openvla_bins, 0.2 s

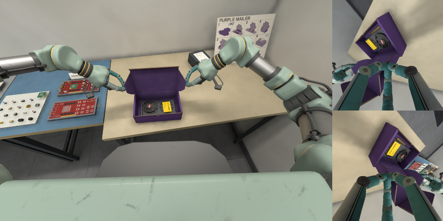R 109 -134 613, -63 37 68, -78 -21 -59, 0, tips 0 -9 147, 6 2 146, -7 3 147. L -210 -110 598, 60 29 74, -79 32 52, 0, tips 0 8 147, 7 -4 146, -6 -3 146. Base. Head -2 57. Camera 630, 0 -54 -84

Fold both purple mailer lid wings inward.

115 131 125 121 129 126 0 128 128 128 128 128 128 128 128 128 141 130 127 121 128 128 0 128 128 128 128 128 128 128 128 128 128 128 128 128 128
